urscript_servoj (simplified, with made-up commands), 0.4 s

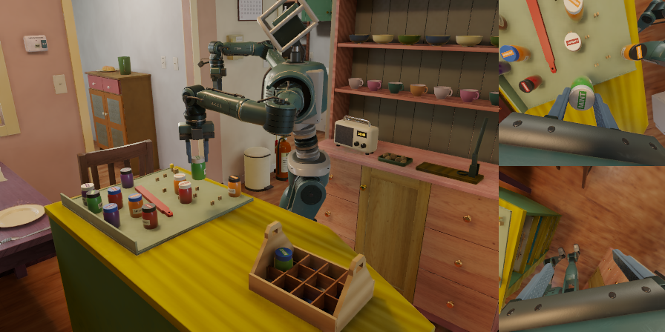R joints 139 62 -123 110 -67 93 -138, 399 -310 302, 0 0 -100, 0 -100 0, 110. L joints 82 89 -74 118 94 -96 -43, 347 405 202, 1 -1 -100, -96 -30 0, 42. Torso joints 477. Base. Camera 54 1612 624, 9 -93 -34, -100 -10 -1
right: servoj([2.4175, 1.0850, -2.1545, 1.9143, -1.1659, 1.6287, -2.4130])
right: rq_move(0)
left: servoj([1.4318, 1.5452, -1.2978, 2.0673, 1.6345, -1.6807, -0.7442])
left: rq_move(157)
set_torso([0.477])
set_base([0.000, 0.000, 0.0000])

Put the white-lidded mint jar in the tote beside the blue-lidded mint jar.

right: servoj([2.4190, 1.0842, -2.1538, 1.9136, -1.1649, 1.6308, -2.4129])
left: servoj([1.5141, 1.7637, -1.3463, 1.9494, 1.6463, -1.7171, -1.0760])
left: rq_move(181)
set_torso([0.476])
set_base([0.000, 0.000, 0.0001])
